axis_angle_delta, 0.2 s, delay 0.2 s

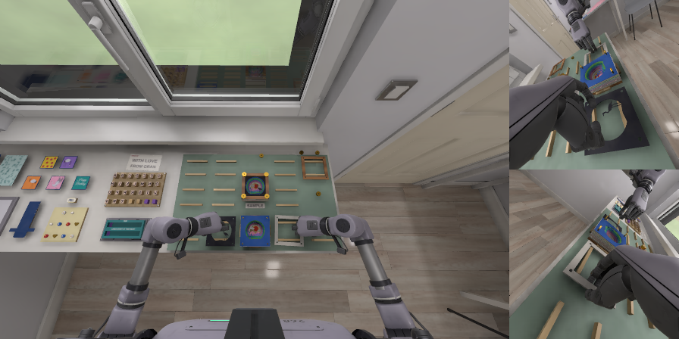R 235 -204 28, 0 0 -100, 2 100 0, 9, tips 15 34 124, 21 58 125, 5 58 125, -11 40 63, -27 38 56. L 242 159 64, -2 -1 -100, -25 97 0, 14, tips 16 -26 108, 23 -66 110, 5 -44 74, -11 -40 65, -27 -38 59. Base. Head 0 69. Camera 216 0 814, 36 0 -93, 0 -100 0

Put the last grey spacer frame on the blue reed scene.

right position: 0.0 0.0 0.0; rotation: -1.00 -0.09 -0.04 0.1; gripper: 0.0; thumb: 0.2 1.3 -0.4; index: -0.1 -0.8 -0.2; middle: 0.0 -0.8 -0.3; ring: 0.0 0.0 -0.4; little: 0.0 0.0 -0.2
left position: -0.1 4.1 -2.6; rotation: 0.28 -0.53 0.80 2.4; gripper: 1.4; thumb: 0.0 0.1 0.0; index: 0.0 0.0 0.0; middle: 0.0 0.0 0.0; ring: 0.0 0.0 0.0; little: 0.0 0.0 0.0
base: 0.0 0.0 0.0
head: -0.1 0.0
